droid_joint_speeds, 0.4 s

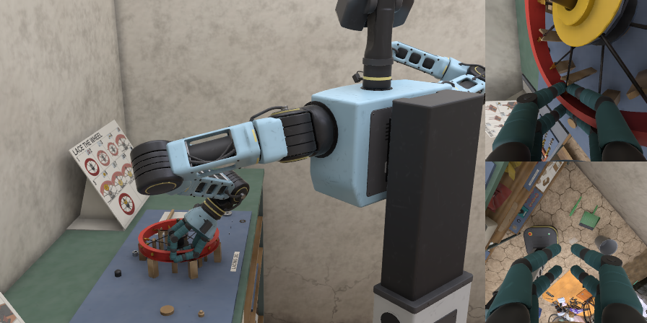R joints 112 88 -85 127 -72 111 -48, 332 -340 333, 0 0 -100, 1 -100 0, 13, tips 19 -14 131, 19 15 131, -19 15 131, -19 -14 131. L joints 73 66 -112 130 -146 105 -36, 352 369 84, 21 67 -71, -26 -66 -70, 0, tips 18 7 130, 19 -7 131, -19 -5 130, -19 5 130. Torso joints 753. Base. Camera -687 904 683, 77 -56 -30, -59 -81 -2

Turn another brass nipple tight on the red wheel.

[0.00, 0.00, 0.00, 0.00, 0.00, 0.00, 0.00, 0.89, 0.000, 0.000, 0.000, 0.000, 0.000, 0.000, 0.000, 0.000, 0.000, 0.000, 0.000, 0.000, 0.12, 0.24, 0.13, -0.02, 0.38, -0.33, -0.53, 1.00, 0.001, 0.022, 0.013, 0.000, -0.033, 0.023, 0.000, -0.032, 0.022, 0.000, 0.032, 0.023, 0.000, 0.000, 0.000, 0.000]
